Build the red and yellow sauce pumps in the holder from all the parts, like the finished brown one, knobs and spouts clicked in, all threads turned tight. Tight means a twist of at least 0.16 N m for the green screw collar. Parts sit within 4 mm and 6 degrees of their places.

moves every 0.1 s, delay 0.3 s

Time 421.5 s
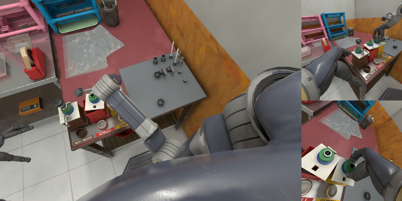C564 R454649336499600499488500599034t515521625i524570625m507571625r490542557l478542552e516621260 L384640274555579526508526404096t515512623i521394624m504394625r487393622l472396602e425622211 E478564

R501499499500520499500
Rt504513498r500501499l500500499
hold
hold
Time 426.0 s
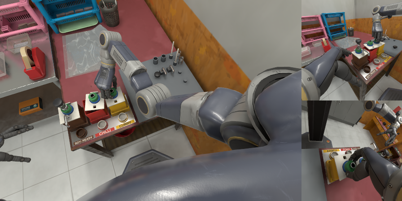C564 R454650336500600500460500408034t515522624i524570625m506571626r490540563l479539557e503602301 L384640273555579526508526404096t515512623i521394624m504394625r487393622l472396602e426622210 E478564

R501500500500543500500t504523494m500487496l500500498
R501500500500543500500t506526493i498489498m500485495r500501497l500500498
R501500500500543500500t509529491i498488497m499483494l500501498e516516466
R501500500500540500500t511532490i498488497m499482493
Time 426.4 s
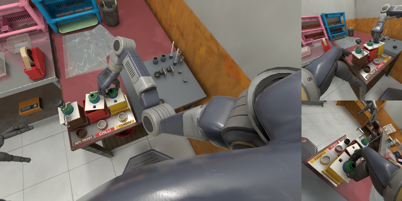C564 R454651336500600500414500449033t511522624i524569625m506571626r490540560l479540554e507612288 L384640273555579526508526404096t515512623i521394624m504394625r487393622l472396602e425622210 E478564

R501500501500525500500t514532490r500501499l500501499
R501500501500510500500t517532490m498480493l500501499
Rt519532490r499501499
Rt521532489r499501499l500501499
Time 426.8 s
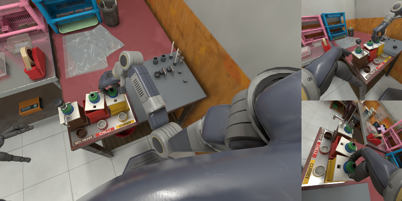C564 R453651336499600500400499506031t505523623i525566625m507572626r490541557l478541552e514620274 L384640274555579526508526404096t515512623i521394624m504394625r487393622l472396602e425622211 E478564

Rt515525494i497493498m499485495r500501499
Rt506508499i499497499m500495498r501500500
R501499501t500499500i500501500m501501500l500499501
Rt500498500i500502500m500502500r500499501
R502497501t500497500i500503500m500503500
R502489500t500496500i500504500m500504500
